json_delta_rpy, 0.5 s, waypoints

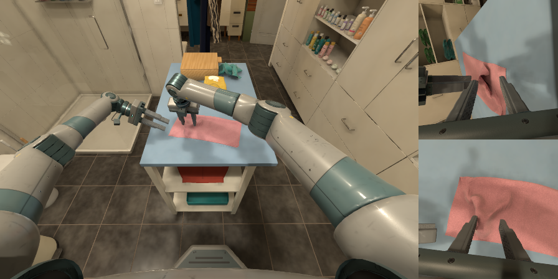R 726 105 62, 26 -4 -97, -14 -99 0, 49. L 711 226 60, -6 -86 -50, 4 50 -87, 50. Base. Head 0 50. Camera 134 3 638, 64 0 -77, 0 -100 0

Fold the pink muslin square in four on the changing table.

{"right": {"position": {"x": -25.2, "y": 15.1, "z": -27.9}, "rotation": {"roll": 0.1, "pitch": 0.1, "yaw": 0.0}}, "left": {"position": {"x": 0.0, "y": 0.1, "z": -0.1}}, "base": {"forward": 0.1, "left": 0.0, "turn_left": 0.0}, "head": {"pan": -0.1, "tilt": 0.0}}
